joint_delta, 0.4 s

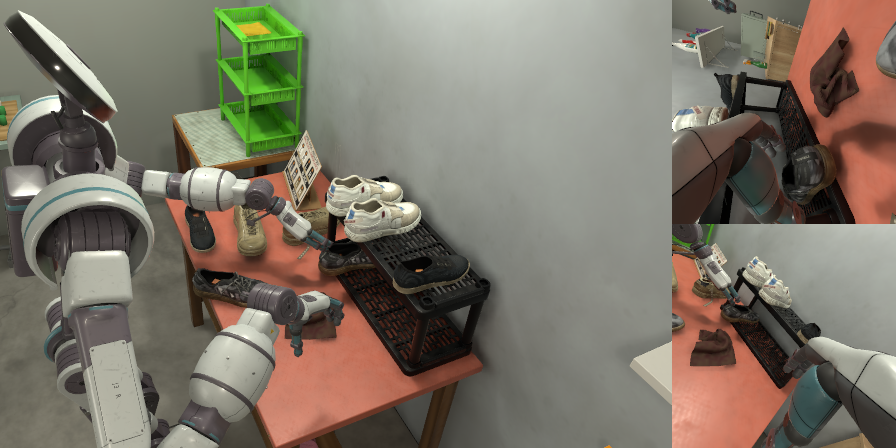R joints -7 55 7 140 40 -66 16, 460 -319 296, 17 -6 -98, 92 37 14, 107, tips 21 -6 153, 30 122 155, 6 122 154. L joints 30 42 -38 101 49 -34 -61, 712 179 151, 72 9 -69, -17 98 -5, 92, tips 22 -2 153, 30 -114 155, 6 -114 154. Torso joints 561. Base. Camera -20 -1189 1399, 40 69 -61, 88 -46 7

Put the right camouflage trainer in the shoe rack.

R683428261502363401512499t500500500i500500500m500500500 L427526600578437396690501t500500500i500500500m500500500 B500500500
